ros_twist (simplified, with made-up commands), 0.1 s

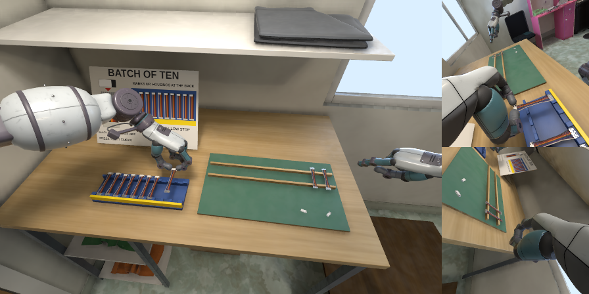R 616 -532 91, 41 -9 -91, 57 80 18, 0, tips 44 96 117, 40 136 150, 8 49 80. L 649 152 67, -19 -5 -98, 5 100 -6, 3, tips 24 -40 133, 27 -73 135, 9 -56 78. Base. Head 0 46. Camera 202 0 631, 70 0 -72, 0 -100 0

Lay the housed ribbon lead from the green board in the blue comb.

right_twist: {linear: {x: 0.000, y: 0.000, z: 0.000}, angular: {x: 0.00, y: 0.00, z: 0.00}}
right_gripper: {position: 0.000}
right_thumb: {thumb_x: 0.000, thumb_y: 0.000, thumb_z: 0.000}
right_index: {index_x: 0.000, index_y: 0.000, index_z: 0.000}
right_middle: {middle_x: 0.000, middle_y: 0.000, middle_z: 0.000}
left_twist: {linear: {x: -0.008, y: 0.074, z: -0.058}, angular: {x: 0.00, y: 0.00, z: 0.00}}
left_gripper: {position: 0.000}
left_thumb: {thumb_x: 0.000, thumb_y: 0.000, thumb_z: 0.000}
left_index: {index_x: 0.000, index_y: 0.000, index_z: 0.000}
left_middle: {middle_x: 0.000, middle_y: 0.000, middle_z: 0.000}
cmd_vel: {linear: {x: 0.000, y: 0.000}, angular: {z: 0.00}}
head: {pan: 0.00, tilt: 0.00}
